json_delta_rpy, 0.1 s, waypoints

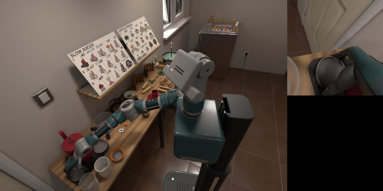R 677 166 790, -3 7 -100, 89 45 1, 92, tips 15 -8 124, 24 99 126, 6 97 125, -10 42 56, -22 42 51. Base. Camera 95 417 1661, 26 -73 -63, -96 -24 -12

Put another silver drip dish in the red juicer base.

{"arm": {"position": {"x": -0.5, "y": 0.3, "z": 3.0}, "rotation": {"roll": -0.6, "pitch": -0.4, "yaw": -0.1}, "grip": 0.81, "thumb": {"thumb_x": -0.1, "thumb_y": 14.5, "thumb_z": 3.1}, "index": {"index_x": -0.1, "index_y": -3.0, "index_z": 1.1}, "middle": {"middle_x": 0.3, "middle_y": -7.7, "middle_z": -0.1}, "ring": {"ring_x": 0.3, "ring_y": -0.2, "ring_z": 0.3}, "little": {"little_x": 0.6, "little_y": -0.4, "little_z": 0.5}}, "base": {"forward": 0.2, "left": 0.5, "turn_left": 0.0}}
